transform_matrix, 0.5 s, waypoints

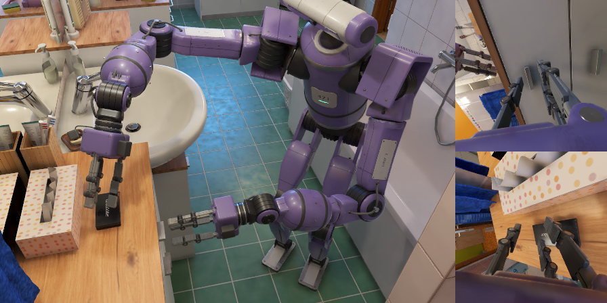R 791 -306 241, 62 17 -77, -74 -20 -64, 45. L 673 -168 92, 69 -72 -6, -4 5 -100, 37. Camera 1170 296 948, -64 -39 -66, -52 85 0
right matrix: 0.261 -0.742 0.618 0.791 -0.965 -0.197 0.171 -0.306 -0.005 -0.641 -0.768 0.241; gripper: 0.045
left matrix: -0.724 -0.039 0.689 0.673 -0.690 0.052 -0.722 -0.168 -0.008 -0.998 -0.064 0.092; gripper: 0.037

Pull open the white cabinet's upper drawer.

right matrix: 0.260 -0.742 0.619 0.791 -0.966 -0.196 0.170 -0.306 -0.005 -0.641 -0.767 0.241
left matrix: -0.725 -0.050 0.687 0.692 -0.689 0.047 -0.724 -0.188 0.004 -0.998 -0.069 0.094
